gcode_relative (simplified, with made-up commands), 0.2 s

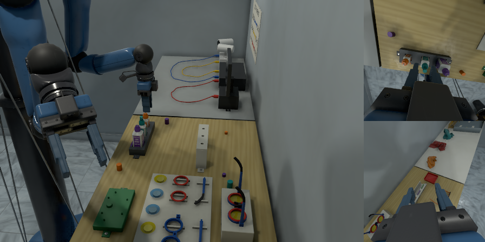R 353 -572 421, 49 -65 -58, -80 -60 0, 54. L 304 157 159, 2 0 -100, 0 -100 0, 31. Base. Camera 575 -1009 766, -10 86 -49, 99 11 0

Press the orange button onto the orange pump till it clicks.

T2 G91 G1 X39.3 Y9.2 Z-6.1 A0.1 B-1.4 C0.0 S31.0
